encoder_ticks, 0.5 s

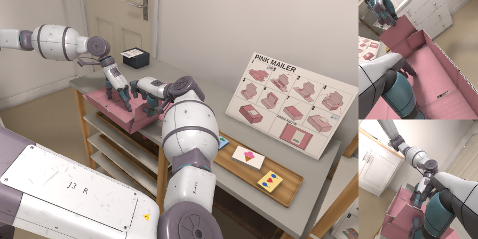R joints 70 51 -49 104 115 -53 -60, 654 -94 124, 4 48 -88, 8 88 48, 29, tips 24 24 133, 25 92 135, 9 54 93. L joints 85 44 -69 97 90 -59 -49, 700 95 19, 8 0 -100, -1 100 0, 81, tips 22 11 151, 22 -126 154, 9 -54 93. Torso joints 418. Base. Camera 135 -665 641, 64 47 -60, 64 -76 9
2847,2630,1487,3233,3361,1446,1364,29,24,24,133,25,92,135,9,54,93,3010,2548,1265,3148,3069,1372,1490,81,22,11,151,22,-126,154,9,-54,93,418,0,0,2048

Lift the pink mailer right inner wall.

2883,2601,1463,3216,3351,1423,1377,28,23,25,133,24,92,135,9,54,92,3008,2541,1254,3137,3057,1368,1488,66,20,8,151,25,-113,157,9,-54,93,417,0,0,2048
